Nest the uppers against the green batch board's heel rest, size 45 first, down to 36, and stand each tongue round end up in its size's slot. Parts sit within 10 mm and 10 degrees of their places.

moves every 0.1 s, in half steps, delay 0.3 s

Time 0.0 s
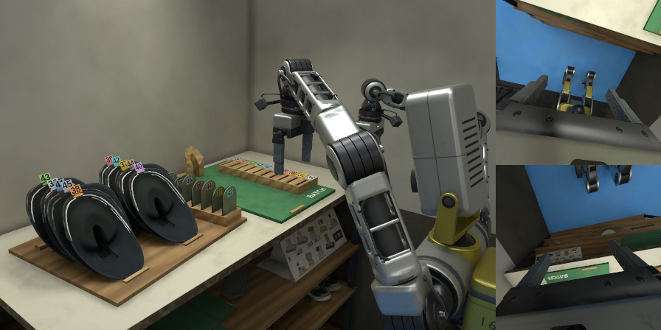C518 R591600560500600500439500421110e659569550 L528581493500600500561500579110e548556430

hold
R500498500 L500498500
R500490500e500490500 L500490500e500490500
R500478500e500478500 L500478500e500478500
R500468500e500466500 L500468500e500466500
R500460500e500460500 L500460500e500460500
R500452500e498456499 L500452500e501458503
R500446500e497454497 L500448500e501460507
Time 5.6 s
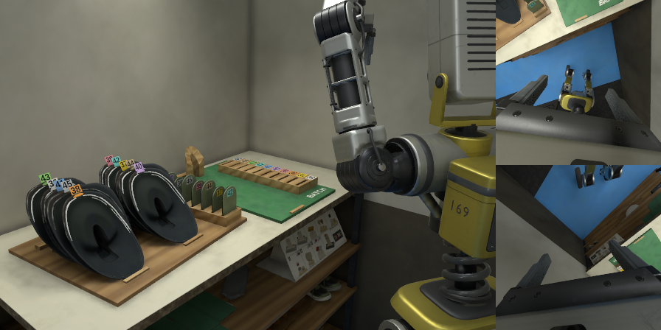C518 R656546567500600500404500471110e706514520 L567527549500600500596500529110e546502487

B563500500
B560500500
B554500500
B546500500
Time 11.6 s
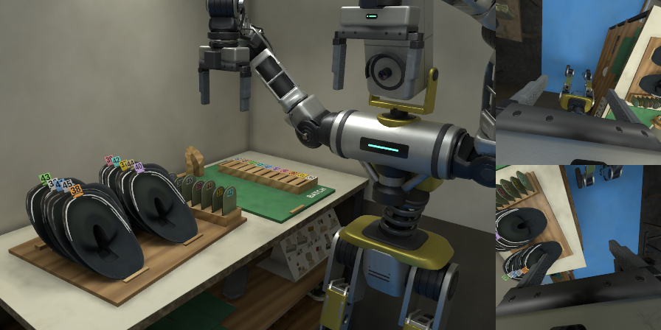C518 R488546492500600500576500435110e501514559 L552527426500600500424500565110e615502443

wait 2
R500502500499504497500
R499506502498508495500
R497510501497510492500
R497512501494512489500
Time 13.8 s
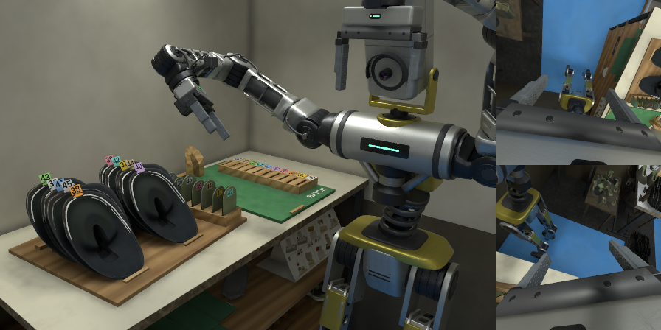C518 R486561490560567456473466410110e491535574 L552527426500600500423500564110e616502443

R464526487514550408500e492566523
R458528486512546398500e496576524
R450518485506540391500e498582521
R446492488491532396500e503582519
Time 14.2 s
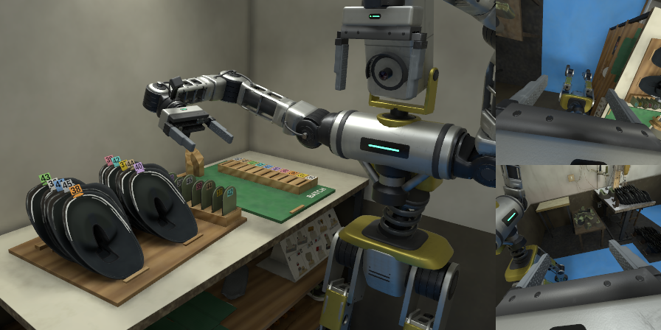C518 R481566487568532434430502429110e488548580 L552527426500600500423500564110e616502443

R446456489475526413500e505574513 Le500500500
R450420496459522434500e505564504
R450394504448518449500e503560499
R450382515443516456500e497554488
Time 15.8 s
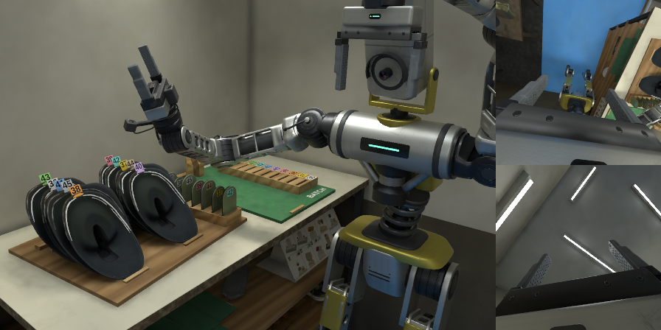C518 R442516489467409474508524403110e483595564 L552527426500600500423500564110e616502443

R547466427465472476500e494494379
R543494442460496481500e504492380
R549512458457512488500e513492390
R566514474455516493500e519484395
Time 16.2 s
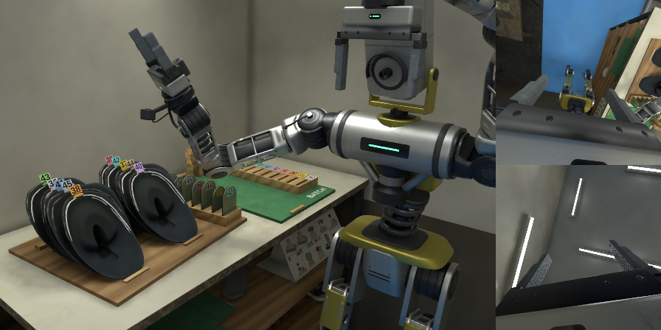C518 R447505477456414474545504411110e479596544 L552527426500600500423500564110e616502443

R580510491447514497500e527480398
R572498531430506491500e536476398
R522492584416498479500e542484409
R466502614416492468500e536488433
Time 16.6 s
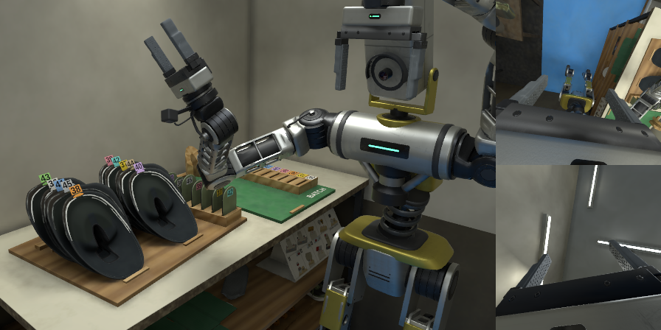C518 R460504465446416504544468416110e482593520 L552527426500600500423500564110e616502443

R434524615424492465500e530494452
R427544603428492464500e528496460
R430564590430494465500e529496463
R436584577431498463500e532496462
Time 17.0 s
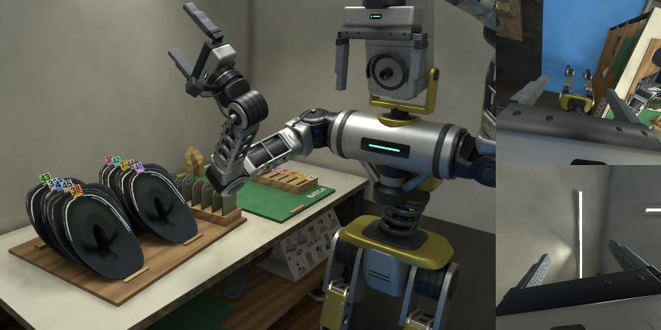C518 R465504479435440546535422448110e489590501 L552527426500600500423500564110e616502443

R442600564434500462500e530498465
R450610550438500462500e529498469
R461620535441502461500e531498470
R473626521444504458500e532496471
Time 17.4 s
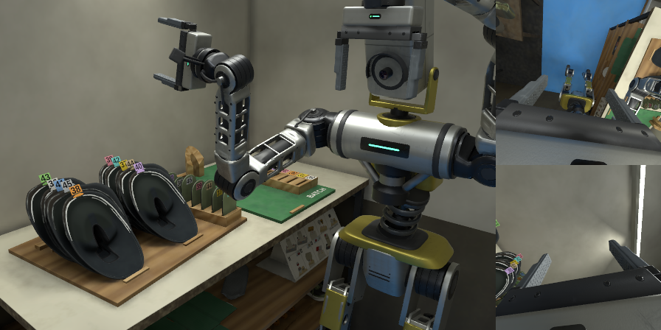C518 R451516499423489563512401497110e496589493 L552527426500600500423500564110e616502443

R485628509447506457500e532496472
R494628498450508459500e531496474
R501624492454510460500e530496476
R500610491459516469500e527492479
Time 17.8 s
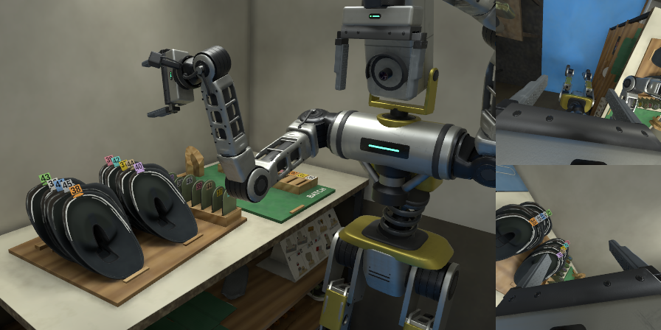C518 R442542507428539557484410541110e503588486 L552527426500600500423500564110e616502443

R487588499466526483500e520490485
R469564511472536499500e508486491
R454544521479540513500e500484496
R446526524484538521500e496486498
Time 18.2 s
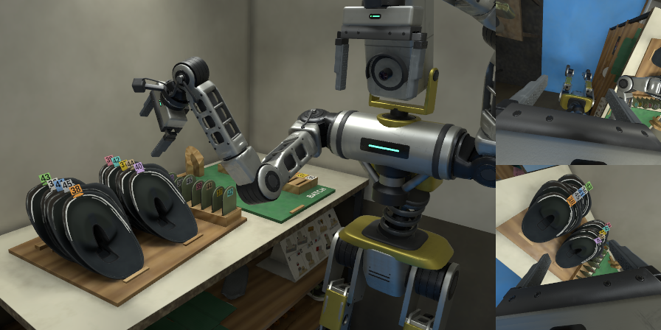C518 R442568506448574542467437570110e509588481 L552527426500600500423500564110e616502443

R444516524489534526500e496488500
R445512522490532528500e496488500
R447512516490530528500e496488500
R451512513488526528500e496488500
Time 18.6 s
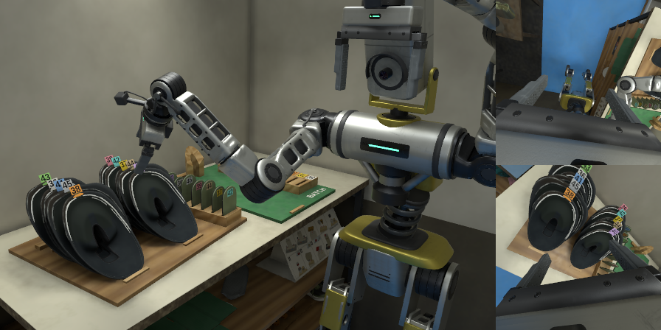C518 R433579509456579542492450586110e510585480 L552527426500600500423500564110e616502443

R454510511488522528500e496488500
R456510507489520526500e495490502
R460510502488518523500e495490502
R463512499488514523500e496492500
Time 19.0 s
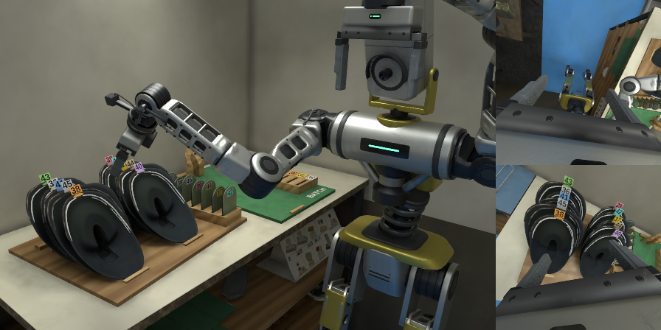C518 R423582512451574546518457588110e508582480 L552527426500600500423500564110e616502443

R467512496489512521500e498492499
R469510495488512519500e497492501
R472508494488510519500e496490500
R475508493488508517500e497496501
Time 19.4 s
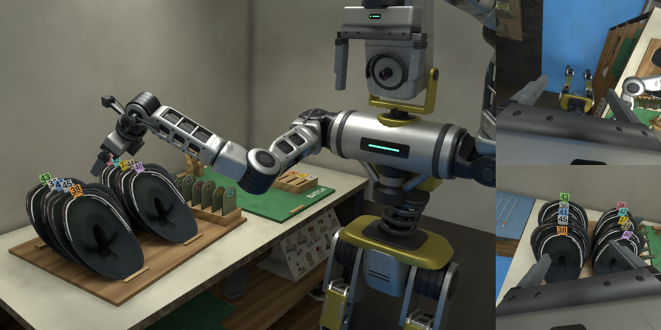C518 R413585513444569547539472588110e507579480 L552527426500600500423500564110e616502443

R477508492489506515500e496492500
R481508494491506511500e497494501
R483506493491506511500e497496501
R485504494492504509500e497496501
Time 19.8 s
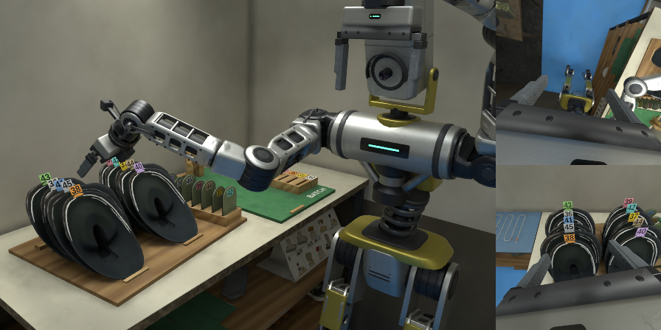C518 R407586512440566545548484586110e507578480 L552527426500600500423500564110e616502443

R489504495494502508500e498496499
R493502497496502505500
R495502496497502503500
hold
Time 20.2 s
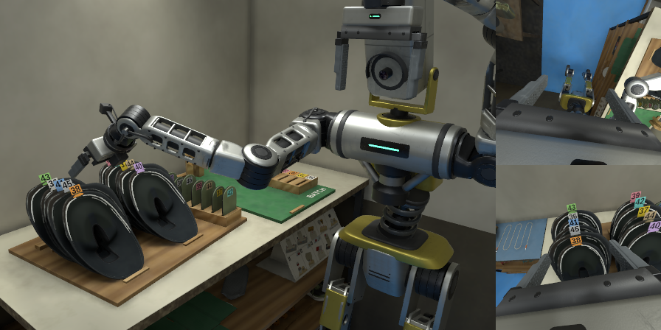C518 R403588511436563543553496585110e506577481 L552527426500600500423500564110e616502443

R498502499
hold
hold
hold
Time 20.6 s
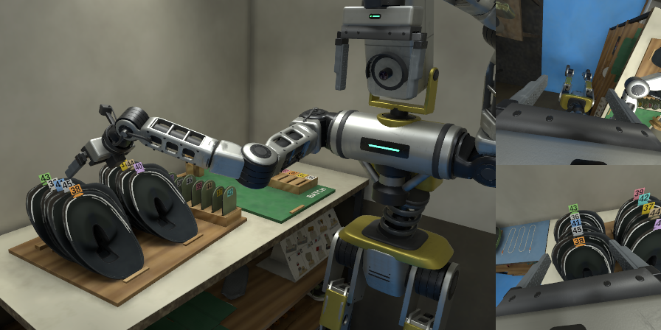C518 R401588510434562542554500584110e506576481 L552527426500600500423500564110e616502443

R491518505500500500460
R482538512499500502460
R478548515499500502460
R480544511500500500478
R485530509
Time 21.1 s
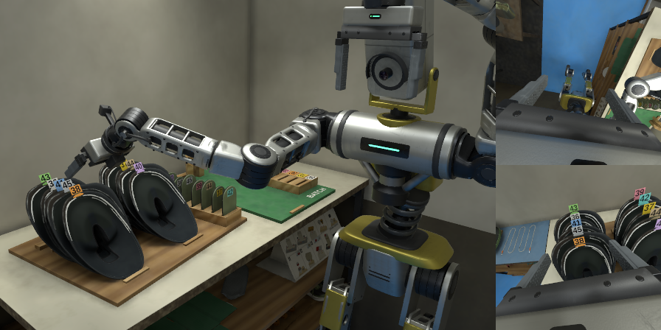C518 R401589510434562542554500584110e505577481 L552527426500600500423500564110e616502443

R491518505
R497510503
hold
hold
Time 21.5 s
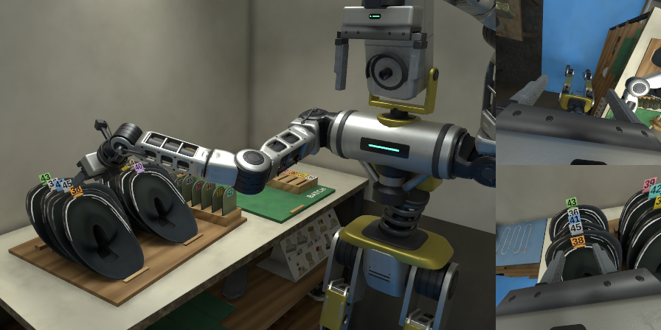C518 R396599513434562543554500584052e503581484 L552527426500600500423500564110e616502443

hold
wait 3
R483510510
R464522522
R458530527
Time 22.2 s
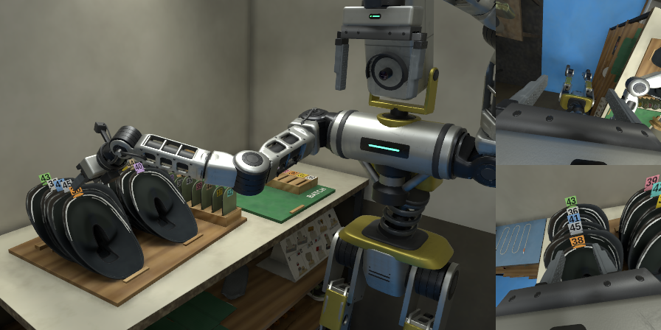C518 R396600513434562543554500584052e502582484 L552527426500600500423500564110e616502443

R464530523
R473524517
R483516510
hold
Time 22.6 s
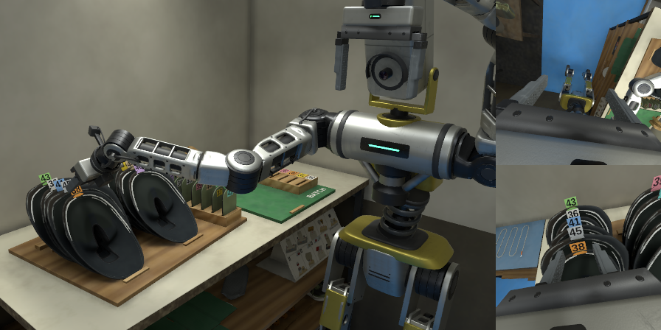C518 R391603516434562543554500584052e497583489 L552527426500600500423500564110e616502443

hold
hold
R500500500500500500460
R500500500500500500460
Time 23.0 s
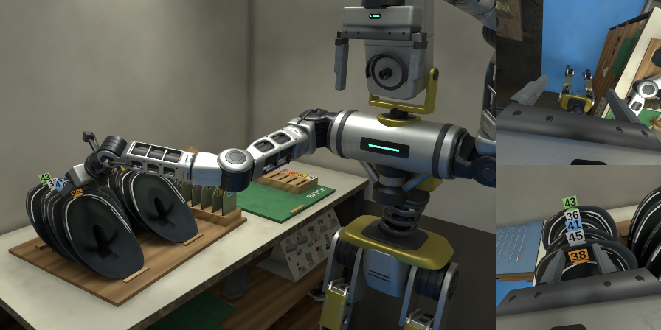C518 R386607520434562543554500584052e494583493 L552527426500600500423500564110e616502443

R500500500500500500460
R500500500500500500469
R503496499
R511478496
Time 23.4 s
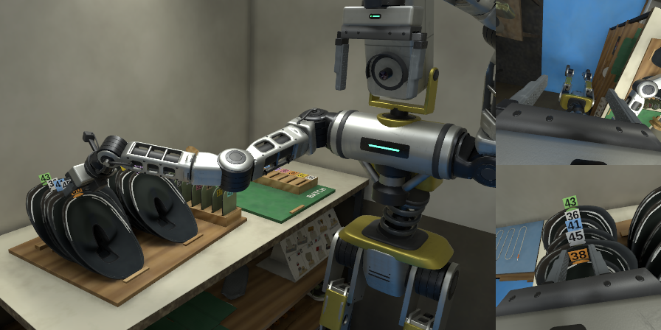C518 R386607519434562543554500584031e494583493 L552527426500600500423500564110e616502443

R521458492499500497500
R540442502496500494500
R556436522496502494500
R566454548493502491500
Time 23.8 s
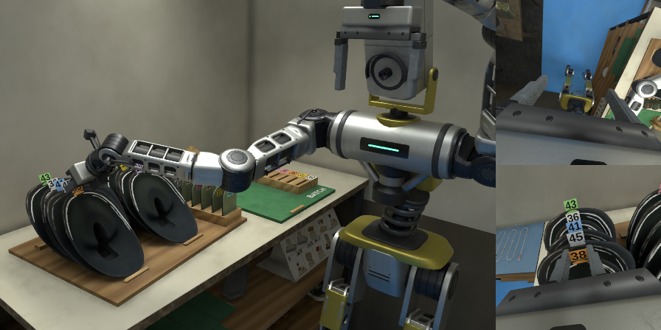C518 R387605519434561543554500584031e494583492 L552527426500600500423500564110e616502443

R572474571492502488500
R573486582490502487500
R575490583490502487500
R575492583491502485500
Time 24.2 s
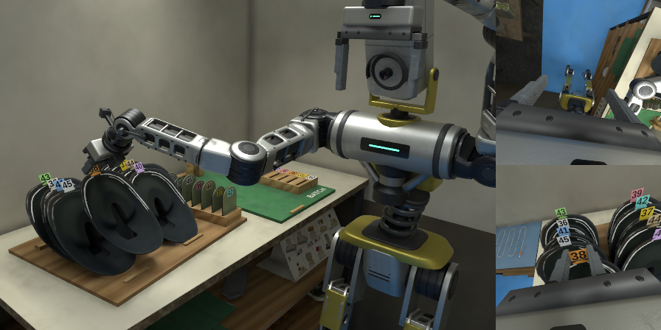C518 R398594523437566541555500584031e500576485 L552527426500600500423500564110e616502443

R575490583493502486500
R575490583490502487500
R575492583490504487500
R575492583490504487500
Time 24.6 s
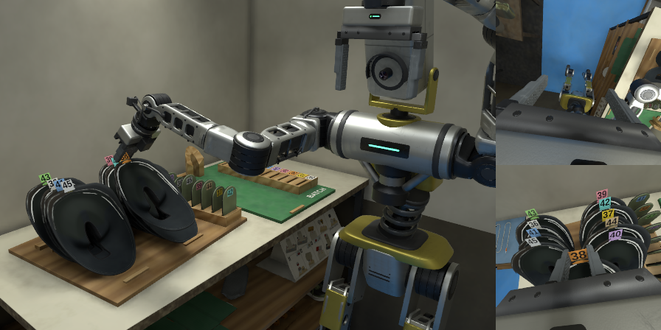C518 R415591543445575536555501583031e503570483 L552527426500600500423500564110e616502443

R575494583490502487500
R575500583491502485500
R575508583491502485500
R573514582490502487500
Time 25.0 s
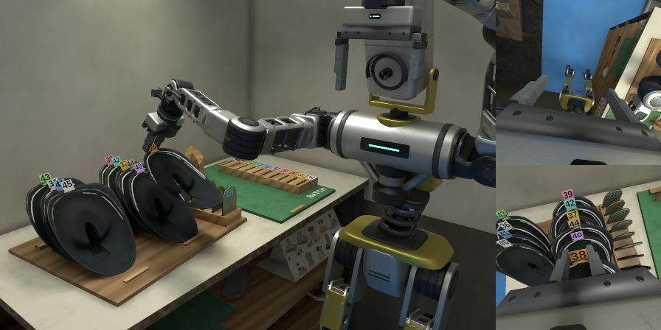C518 R430589559452581532557502582031e499562486 L552527426500600500423500564110e616502443

R574520580490502487500
R574524580492502488500
R572526579492502488500e464472572
R572526579490502487500
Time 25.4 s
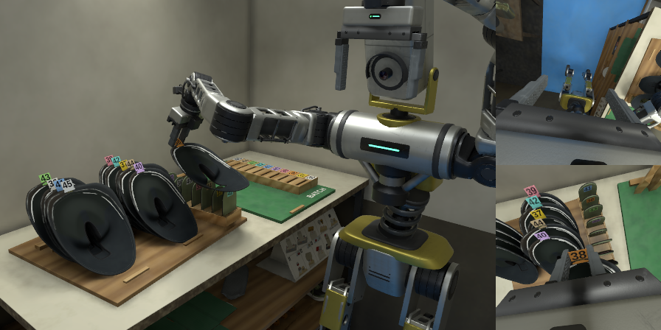C518 R448591579461589525558502582031e492554495 L552527426500600500423500564110e616502443

R575528578490502487500
R575528578492502488500
R572530579492502488500
R570532579492502488500
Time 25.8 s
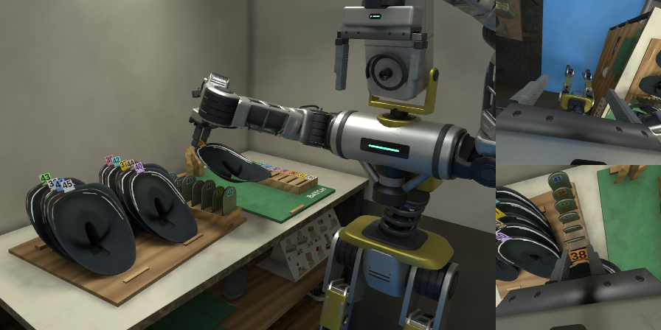C518 R461596594469593520559502581031e484548511 L552527426500600500423500564110e616502443

R571536577492502488500
R571538577492502488500
R571538577492502488500
R571536577492502488500
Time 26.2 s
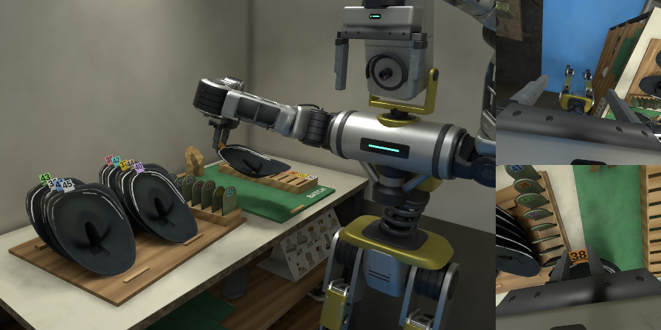C518 R479604613478597514560502580031e478546532 L552527426500600500423500564110e616502443

R569536576492502488500
R570538574492502488500
R571538577492502488500
R571538577492502488500
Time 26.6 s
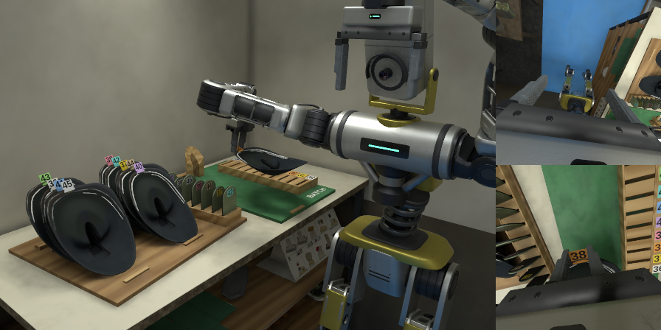C518 R494612630487599507561502579031e478550555 L552527426500600500423500564110e616502443

R571536577492502488500
R569536576492502488500
R569538576492502488500
R566540574494500489500
